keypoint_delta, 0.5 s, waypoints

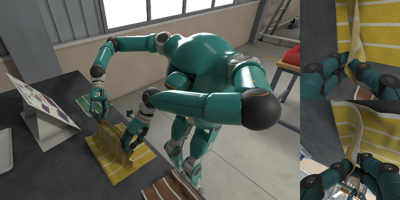R -262 550 622, 7 69 -72, 71 47 52, 0, tips 0 -4 146, 12 5 148, -12 4 147. L -105 545 437, -43 89 -17, 72 45 53, 0, tips 0 6 146, 12 -4 148, -12 -3 147. Base. Camera 1513, -2 59 81, 100 4 0

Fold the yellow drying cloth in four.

R527524519496502502496502502t500513494i500489495m500489495 L530530520500500500500500500t500486493i500511495m500510495
